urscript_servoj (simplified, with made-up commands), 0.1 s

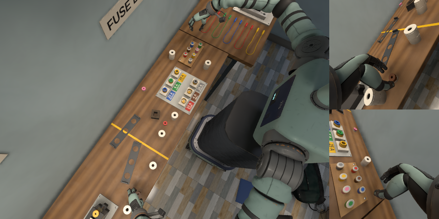R joints 52 70 -37 96 97 -70 24, 561 -300 151, 0 0 -100, 88 48 0, 31, tips 13 17 105, 18 61 105, 3 61 106. L joints -11 71 16 82 116 -66 -25, 380 592 46, 0 -1 -100, -95 31 -1, 35, tips 12 -16 104, 18 -63 105, 4 -63 105. Torso joints 250. Base. Camera 370 397 860, 14 -27 -95, -86 -51 2
right: servoj([0.9009, 1.2223, -0.6503, 1.6787, 1.6925, -1.2239, 0.4203])
right: rq_move(156)
right: set_thumb([0.013, 0.017, 0.105])
right: set_index([0.018, 0.061, 0.105])
right: set_middle([0.003, 0.061, 0.106])
left: servoj([-0.1949, 1.2379, 0.2803, 1.4235, 2.0233, -1.1460, -0.4445])
left: rq_move(144)
left: set_thumb([0.012, -0.016, 0.104])
left: set_index([0.018, -0.063, 0.105])
left: set_middle([0.004, -0.063, 0.105])
set_torso([0.250])
set_base([0.000, 0.000, 0.0000])

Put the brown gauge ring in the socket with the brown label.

left: servoj([-0.1868, 1.2261, 0.2673, 1.4195, 2.0041, -1.1355, -0.4517])
left: set_thumb([0.012, -0.015, 0.104])
set_base([0.000, 0.000, -0.0004])
